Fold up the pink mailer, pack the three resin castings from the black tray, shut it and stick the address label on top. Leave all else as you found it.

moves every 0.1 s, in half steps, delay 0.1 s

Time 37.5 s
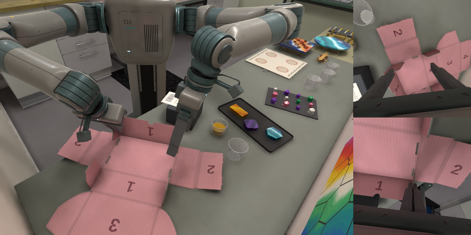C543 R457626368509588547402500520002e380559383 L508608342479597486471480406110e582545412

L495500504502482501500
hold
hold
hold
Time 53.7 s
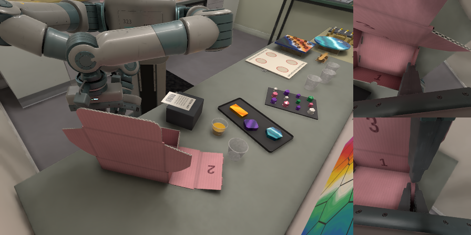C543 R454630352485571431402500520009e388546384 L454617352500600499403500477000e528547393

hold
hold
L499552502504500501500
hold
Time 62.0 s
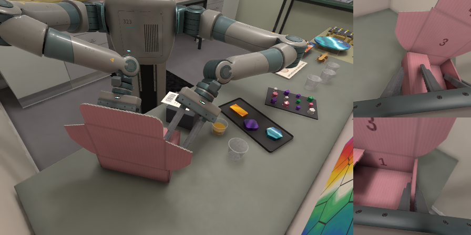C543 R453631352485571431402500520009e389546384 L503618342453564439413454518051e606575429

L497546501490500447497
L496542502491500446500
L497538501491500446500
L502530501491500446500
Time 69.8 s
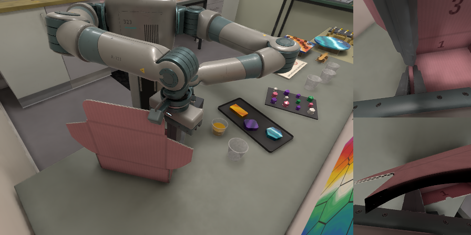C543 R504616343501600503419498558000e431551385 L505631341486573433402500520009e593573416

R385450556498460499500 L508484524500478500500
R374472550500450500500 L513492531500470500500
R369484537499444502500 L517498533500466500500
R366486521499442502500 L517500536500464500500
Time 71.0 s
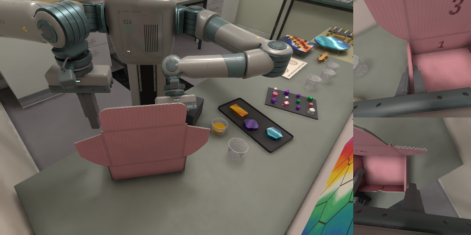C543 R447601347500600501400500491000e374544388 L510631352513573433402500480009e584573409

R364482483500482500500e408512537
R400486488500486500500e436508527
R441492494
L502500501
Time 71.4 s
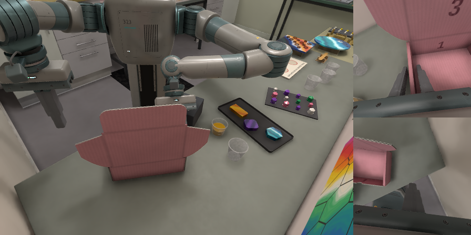C543 R427599344501600500402501481000e359545393 L510631352514573433402500480028e584574409

hold
hold
hold
hold
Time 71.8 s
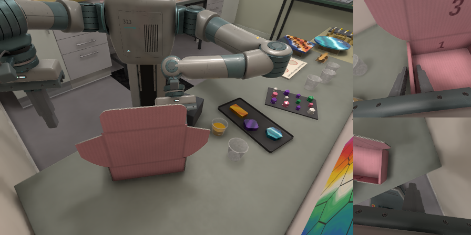C543 R424598343500600501402500479000e357545394 L510631352514573433402500480028e584574409

hold
hold
hold
R502498504 L499496504
L501496506
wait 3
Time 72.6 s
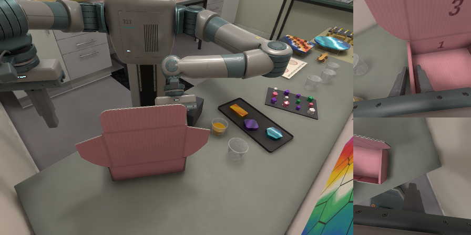C543 R424598344500600501402500479000e357545394 L510631352514573433402500480028e585573409

hold
L498454511
L497408519
L498370528
R501498503 L508360534
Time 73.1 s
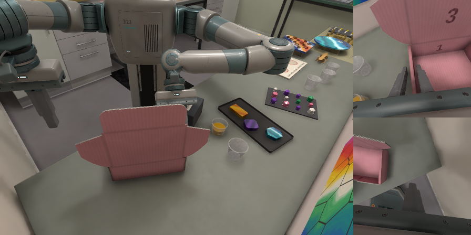C543 R424598344500600501402500479000e357545394 L510623354514573433402500480028e585570409

L542386545507502500500
L580418554514504500500
L614456560522506503500
L629478563527506503500
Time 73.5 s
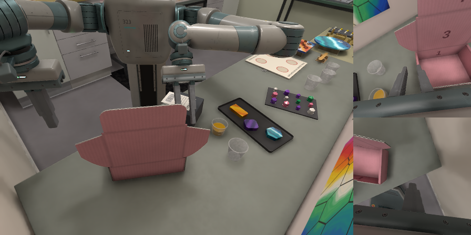C543 R424599344500600501402500479000e357545394 L517606360513576436402500481028e590559414

L635494564531508504500e617502627
L638498564531508504500e606506632
L638500564531508504500e595508634
L638500564531508504540
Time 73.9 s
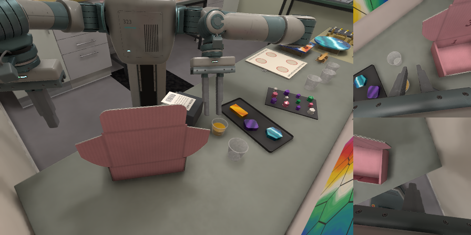C543 R424598344500600501402500479000e357545394 L538605370508585448401501485028e608558433

L638500564531508504540
L638502564532508502540
L638502564532508502524
L635508562532510502500
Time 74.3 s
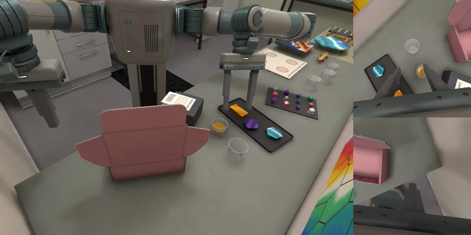C543 R424598344500600501402500479000e357545394 L559606380504593463401501490082e620560454

L617534555532510502500
L594560544529508503500
L559560530523506501500
hold
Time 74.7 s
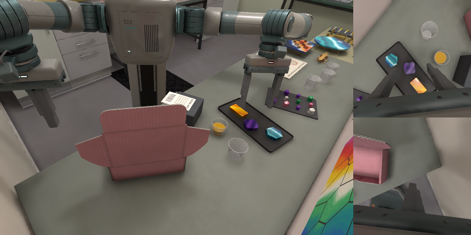C543 R424598344500600500402500479000e357545394 L577611388501598479400500495088e626565467

L512514508
hold
hold
L499498502
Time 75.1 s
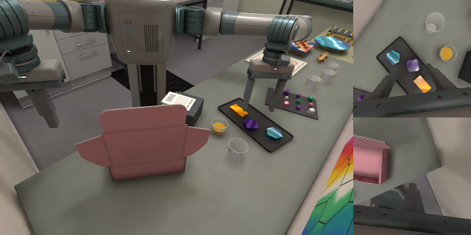C543 R424598344500600501402500479000e357545394 L580615389500598483400500496088e626566469

hold
hold
L494496501
hold
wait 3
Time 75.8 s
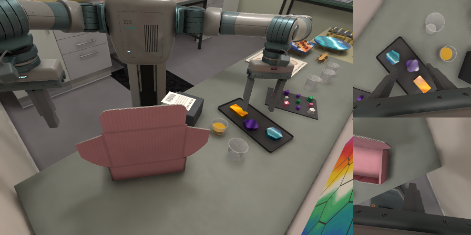C543 R424598344500600501402500479000e357545394 L580615389501598483400500496088e626566469

L496530502
L496560502500504500500e503510507
L495590504
L498596503500506500480
L498582503
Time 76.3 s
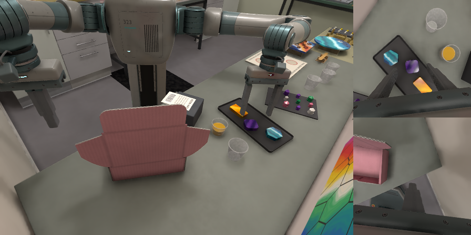C543 R424598344500600501402500479000e357545394 L579622389500599483400500497088e627568470

L498560503
L498534503
hold
hold
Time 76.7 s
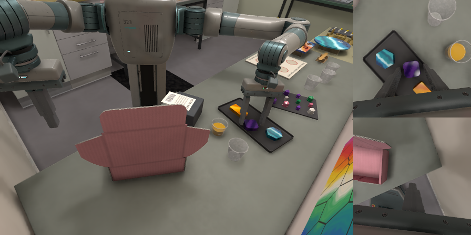C543 R424598344500600501402500479000e357545394 L579633389500599483400500499068e627571471

hold
hold
L499498502500500500460
L499498502500500500460
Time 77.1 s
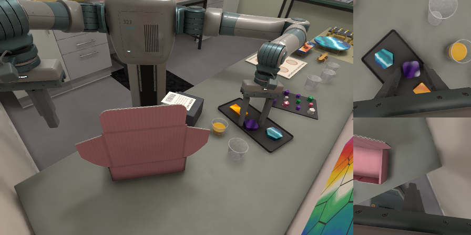C543 R424598344500600501402500479000e357545394 L579634389500598483400500499063e627571471

L499498502500500500460
L499498502500500500490
L499498502500500500490
L499498502500500500490
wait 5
L497452501
L497408501
L497366501
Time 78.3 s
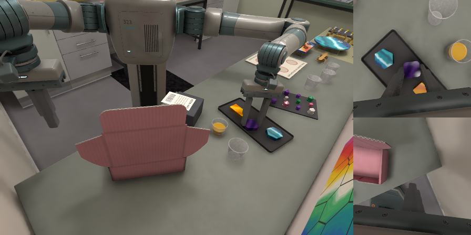C543 R424598344500600501402500479000e357545394 L579633389500599483400500499048e627571471

L493354500500496500500
L471364490500494500500
L444386476500492500500e471450425
L410424459500492500500e459450400
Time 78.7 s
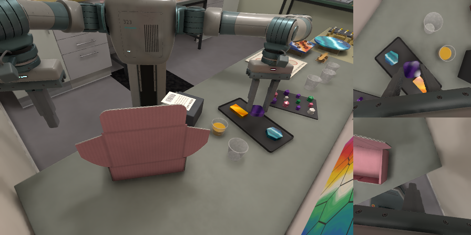C543 R424598344500600501402500479000e357545394 L578612389500598482400499497048e626565468

L384460446500492500500e447458382
L370486439500492500500e436466373
L365498436498492499500e429470373
L362502436498492499500
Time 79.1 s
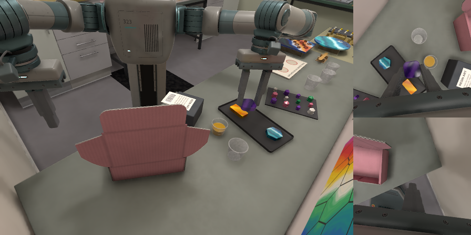C543 R424599344500600501402500479000e357545394 L563603381501599483400500493048e619558452

L362504436498492499500
L362506436499492502500
L362506436499492502500
L362506436499492502500
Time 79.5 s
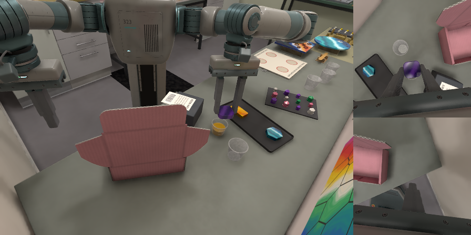C543 R424598344500600501402500479000e357545394 L542604370503599483401501488048e607554433

L359504437499492502500e389486396
L359506441497490501500e383484405
L358510450497492501500
L356514463497492501500
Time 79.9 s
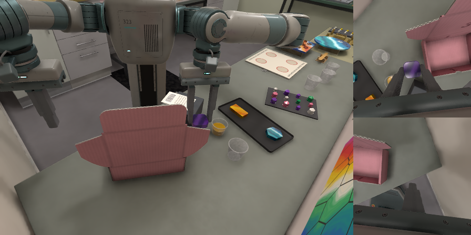C543 R424598344500600501402500479000e357545394 L521605360503599483401500484048e590552416

L354518474
L351520482499496502500
L351524484
L350524486
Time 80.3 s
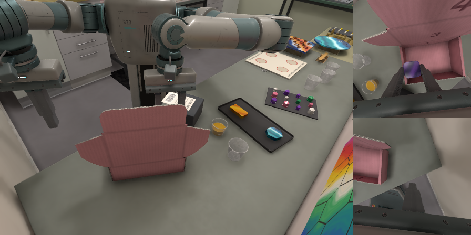C543 R424598344500600501402500479000e357545394 L499608354504598483402500480048e572551404

L358522489
L395516495
L441508499
hold
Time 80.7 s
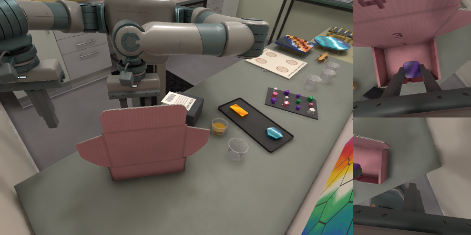C543 R424599343500600501402500479000e357545394 L475612352504598483402500480048e551553395

hold
hold
hold
hold
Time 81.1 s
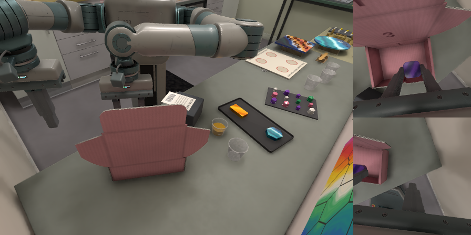C543 R424598344500600501402500479000e357545394 L474612352503598483402499480048e550553395

hold
L503498502
L505498503
hold
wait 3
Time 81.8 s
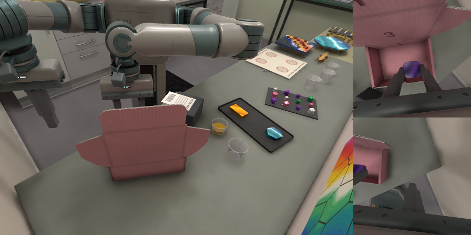C543 R424598344500600501402500479000e357545394 L474612352503598483402499480048e551553395

L502534501
L502570501
L502602501
L502610501e501560491
L502592504
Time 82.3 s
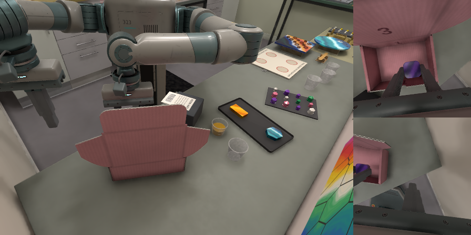C543 R424598344500600501402500479000e357545394 L474621352503598483402500480048e551558395

L502566504
L501536503
L501518503500500500512
hold
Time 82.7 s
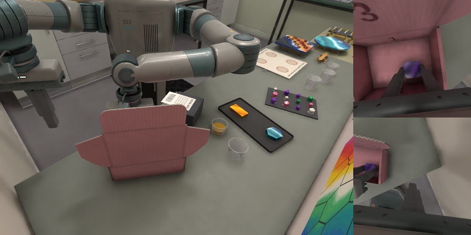C543 R424598344500600501402500479000e357545394 L474633352503598483402500480048e552564394

hold
hold
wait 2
L501454503
L503410502
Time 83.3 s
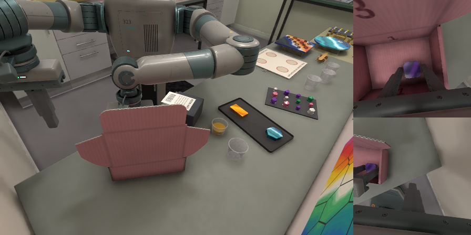C543 R424598344500600501402500479000e357545394 L474634352503598483402500480060e551564394

L508372503
L521366505
L553388507
L589416511
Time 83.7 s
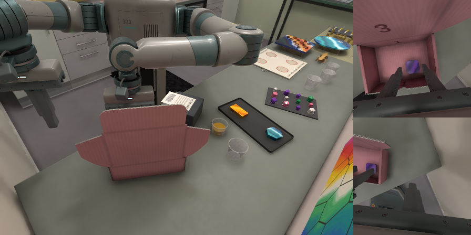C543 R424598344500600501402500479000e357545394 L475619352503598483402500480060e552556395

L619448513500496500500
L634468516500492500500
L642478518500488500500
L642482521501486498500
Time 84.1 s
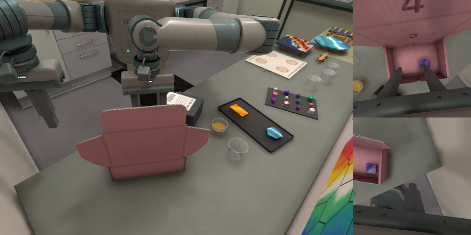C543 R424598344500600501402500479000e357545394 L490608353503598482402499478060e565551401

L639486533501486498500
L633490549501484498500e606500569
L626494568500484500500
L617496584500484500519
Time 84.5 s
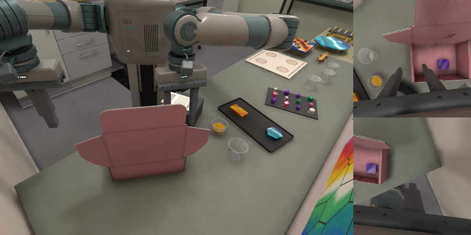C543 R424598344500600501402500479000e357545394 L512606358505598483404500471060e582551410

L611496594500484500500
L607498596501484498500
L606498598503484499500
L606500598503484499500
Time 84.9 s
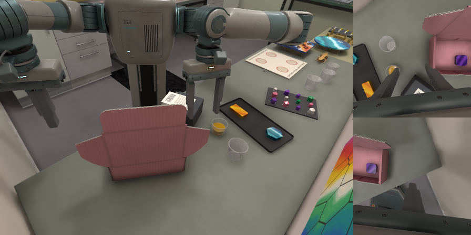C543 R424598344500600501402500479000e357545394 L530606371506598483407499463079e599552424

L607498599503484499500e584512607
L606498600501484498500
L606498600501484498500
L604500599501484498500
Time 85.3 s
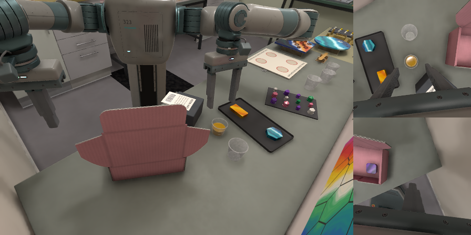C543 R424598344500600501402500479000e357545394 L546606386507598484410499455079e612554441

L606500598503484499500
L602506595502484501500
L588532584500484500500
L570558569501486498500
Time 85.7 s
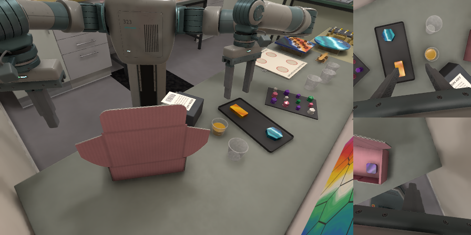C543 R424598344500600501402500479000e357545394 L563606401509598485415499448079e623559461

L545558545501490498500
hold
hold
hold
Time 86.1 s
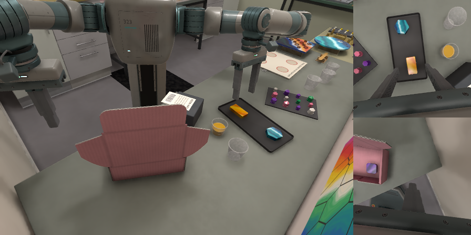C543 R424598344500600501402500479000e357545394 L572614409510598485418500443079e627565474

hold
hold
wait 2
L496498499
hold
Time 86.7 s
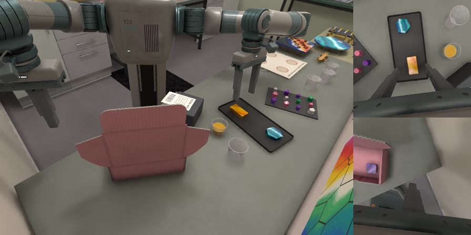C543 R424598344500600501402500479000e357545394 L572614410510598486418500443079e628565474

hold
hold
hold
L498530503
L498564503
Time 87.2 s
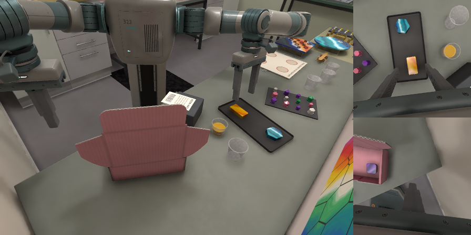C543 R424598344500600501402500479000e357545394 L572615409510598486418500442079e627565474

L499596504e503526509
L501604503500500500479e505526511
L501588503
L498564503
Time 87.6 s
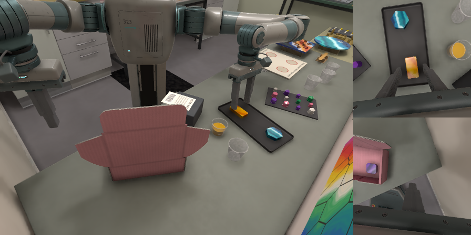C543 R424598344500600501402500479000e357545394 L572628409510598486418500442058e628568475

L498536503
hold
hold
hold
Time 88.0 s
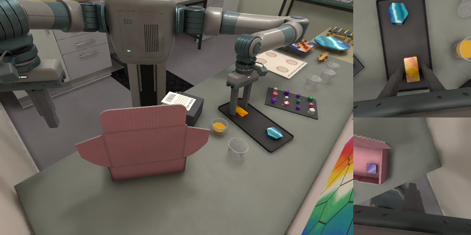C543 R424598344500600501402500479000e357545394 L572635410510598486418500442058e628570476

hold
L499498502500500500460
L499498502500500500460
L499498502500500500460
L499498502500500500490
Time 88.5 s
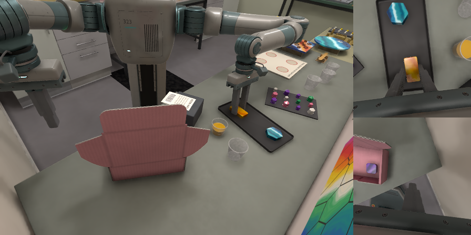C543 R424598344500600501402500479000e357545394 L572635410510598486418500442037e628570476

L499498502500500500490
L499498502500500500490
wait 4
L497452501
L497406501
L497366501500504500500
L494354498500510500500
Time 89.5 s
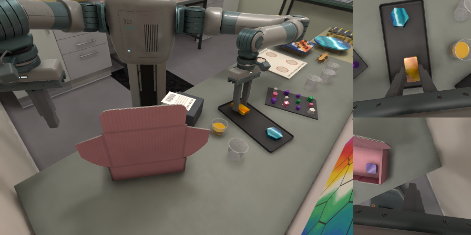C543 R424598344500600501402500479000e357545394 L572628409510598485418499442037e628569476

L477364484500516500500e484448456
L454384464501518498500
L428422439501520498500
L407458420501520498500
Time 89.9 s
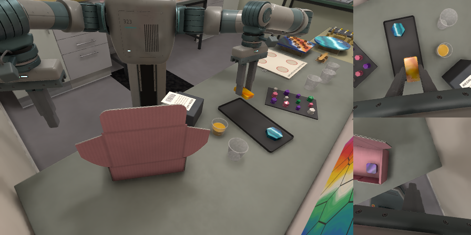C543 R424598344500600500402500479000e357545394 L568607406508599485414499449037e627562471

L394484407500520500500
L389496404497520501500
L387500402497520501500e426476370
L384502403497520501500e420476376
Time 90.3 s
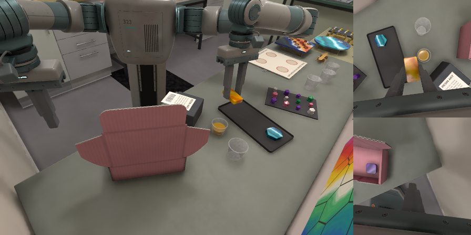C543 R424598343500600501402500479000e357545394 L553604392507599485409500458037e618556451

L386502401497520501500
L386502401499520502500
L386502401499520502500
L386502401497520501500
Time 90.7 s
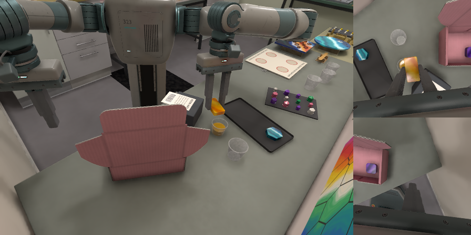C543 R424598344500600501402500479000e357545394 L535605376505599484405500468037e606552432

L387502402497518501500
L385506406497516501500
L382514411497512501500e385498413
L380522417
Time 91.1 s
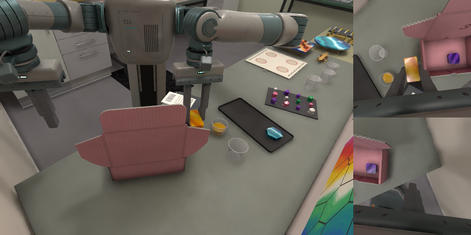C543 R424598344500600501402500479000e357545394 L518606361504599484403500478037e590552416

L376534426
L380538434
L412530455
L449516475
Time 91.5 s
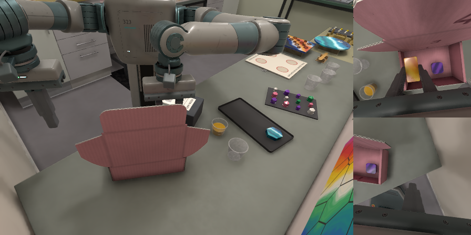C543 R424598344500600501402500479000e357545394 L499611349503599483402500480037e572553404

hold
hold
hold
hold
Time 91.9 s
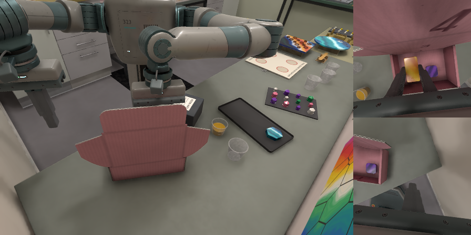C543 R424598344500600501402500479000e357545394 L495612347503598482402500480037e566554401

hold
hold
L503498502
hold
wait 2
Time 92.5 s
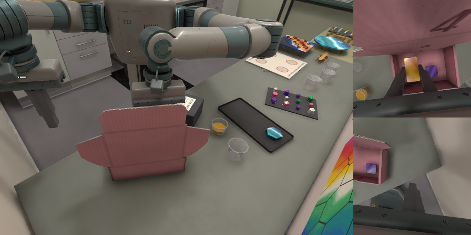C543 R424598344500600501402500479000e357545394 L495612347503598482402500480037e566554401

L502538504
L502576504
L502610504
L501616503
